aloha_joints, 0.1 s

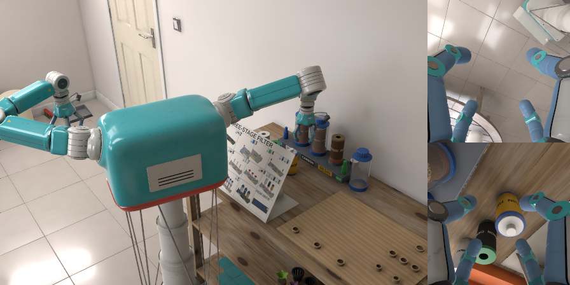R joints 74 137 -117 108 -74 54 61, 116 -669 186, 0 0 -100, -7 100 0, 65, tips 0 -40 124, 38 0 124, 0 38 124, -39 0 124. L joints 76 79 -53 125 -73 98 -31, 355 294 346, 0 0 -100, -9 -100 0, 80, tips 0 46 123, 47 0 123, 0 -47 123, -46 0 123. Torso joints 582. Base. Camera -1408 338 1259, 80 -30 -52, -38 -92 -5
[1.326, 1.386, -0.925, 2.175, -1.282, 1.715, -0.537, 0.63, 0.000, 0.046, 0.123, 0.047, 0.000, 0.123, 0.000, -0.047, 0.123, -0.046, 0.000, 0.123, 1.294, 2.388, -2.034, 1.881, -1.296, 0.949, 1.068, 0.51, 0.000, -0.040, 0.124, 0.038, 0.000, 0.124, 0.000, 0.038, 0.124, -0.039, 0.000, 0.124, 0.582, 0.000, 0.000, 0.000]

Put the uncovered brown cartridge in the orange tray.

[1.327, 1.385, -0.925, 2.174, -1.281, 1.715, -0.537, 0.63, 0.000, 0.046, 0.123, 0.047, 0.000, 0.123, 0.000, -0.047, 0.123, -0.046, 0.000, 0.123, 1.328, 2.374, -2.053, 1.694, -1.199, 1.014, 0.961, 0.55, 0.000, -0.042, 0.124, 0.041, 0.000, 0.123, 0.000, 0.041, 0.124, -0.042, 0.000, 0.124, 0.582, 0.000, 0.000, 0.000]
